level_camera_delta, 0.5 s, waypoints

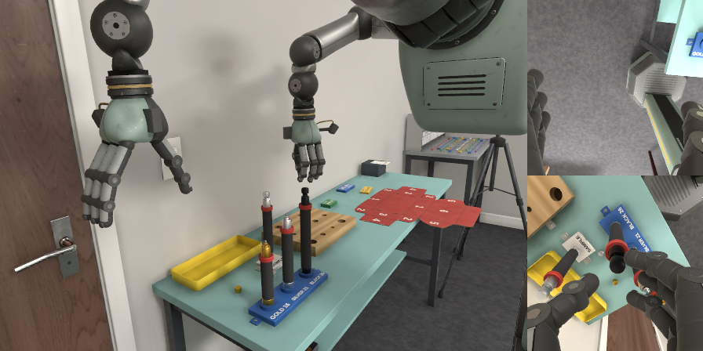R 102 239 900, 1 100 0, 33 0 -94, 37, tips 0 -25 145, 23 18 145, 0 30 146, -23 18 145. L -184 155 489, 0 100 0, 62 0 78, 126, tips 0 76 145, 23 -74 147, 0 -74 147, -23 -74 147. Base. Camera 524, -1 26 97, 100 4 0

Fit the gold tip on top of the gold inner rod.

R500478500501499501497t500498500i500506502m500496500r500506501 L500500500500500500500 B500500500
